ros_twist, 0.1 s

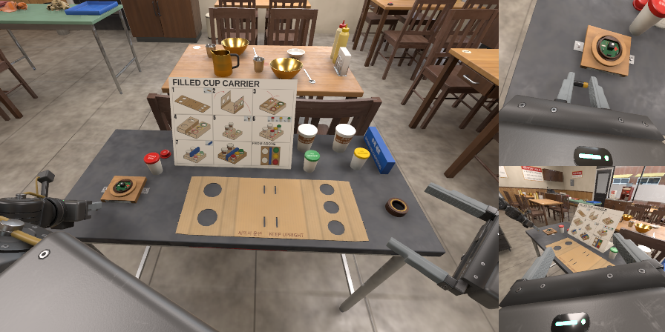R 415 -110 287, 35 93 -7, 91 -32 28, 110. L 254 623 41, 60 27 -76, 41 -91 0, 28. Base. Head 27 46. Camera 122 37 605, 62 32 -72, 45 -89 0

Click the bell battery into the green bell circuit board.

right_twist: {linear: {x: 0.000, y: 0.000, z: 0.000}, angular: {x: 0.00, y: 0.00, z: 0.00}}
right_gripper: {position: 0.110}
left_twist: {linear: {x: 0.171, y: -0.016, z: 0.080}, angular: {x: 0.00, y: 0.00, z: 0.00}}
left_gripper: {position: 0.024}
cmd_vel: {linear: {x: 0.000, y: 0.000}, angular: {z: 0.00}}
head: {pan: 0.00, tilt: 0.00}
